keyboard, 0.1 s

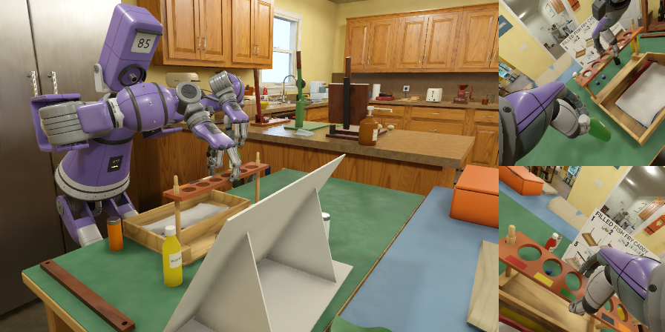R -69 245 825, 3 100 -4, 78 -4 -62, 58, tips 15 11 125, 23 83 125, 6 84 125, -10 42 56. L -48 214 1094, 0 100 1, -60 -1 80, 12, tips 15 -33 125, 24 -61 126, 7 -60 125, -10 -43 56. Base. Camera 424, 0 26 97, 100 -1 0

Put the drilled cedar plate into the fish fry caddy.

R> f2 x15 L> x12
